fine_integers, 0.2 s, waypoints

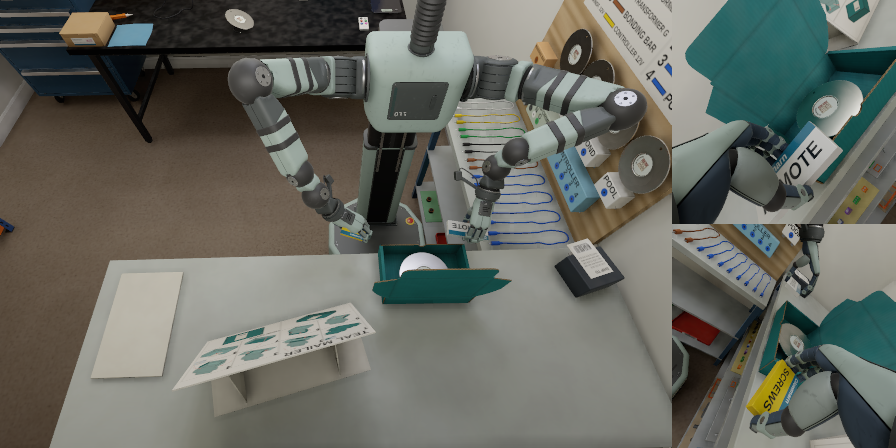R 388 -169 986, -10 3 -99, 33 95 0, 65, tips 13 4 105, 18 81 106, 3 82 105, -11 81 102. L 390 162 985, -1 -10 -99, -99 13 -1, 43, tips 12 -10 104, 17 -65 105, 4 -66 105, -10 -66 102. Base. Camera 886 -222 1874, -50 0 -86, 0 100 0
38818,-16942,98625,-5033,-29952,-229,6497,1298,396,10473,1772,8117,10556,343,8189,10511,-1077,8105,10248,39040,16226,98470,20205,-23105,1112,4252,1235,-1030,10446,1721,-6526,10503,380,-6558,10498,-1047,-6592,10217,0,0,0

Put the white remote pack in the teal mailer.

39910,-12659,98429,-4838,-30037,-195,5137,1258,2596,10275,1683,6857,10752,352,7792,10524,-997,7588,10319,39038,16275,98478,20249,-23051,1140,2785,1367,-3233,10073,1756,-5244,10336,332,-5901,10395,-1014,-6373,10232,-3,50,1
